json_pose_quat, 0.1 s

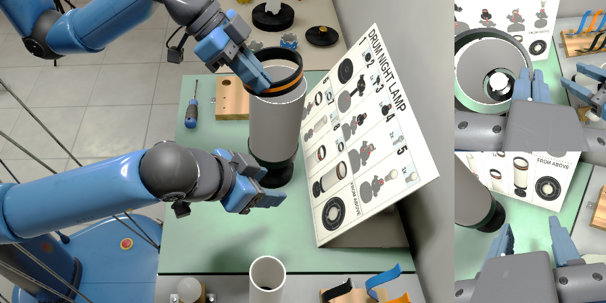R 567 -89 1007, 62 34 -71, 49 -87 1, 50. L 560 48 1124, 65 -28 -71, -35 -94 6, 6. Base. Camera 525 -444 1554, -4 62 -78, 100 1 -5
{"right": {"position": [0.567, -0.089, 1.007], "rotation": [0.094, -0.894, -0.233, -0.370], "gripper": 0.050}, "left": {"position": [0.560, 0.048, 1.124], "rotation": [0.093, 0.912, -0.153, 0.370], "gripper": 0.006}, "base": [0.000, 0.000, 0.000]}

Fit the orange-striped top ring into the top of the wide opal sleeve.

{"left": {"position": [0.562, 0.047, 1.117], "rotation": [0.092, 0.911, -0.153, 0.371], "gripper": 0.000}}
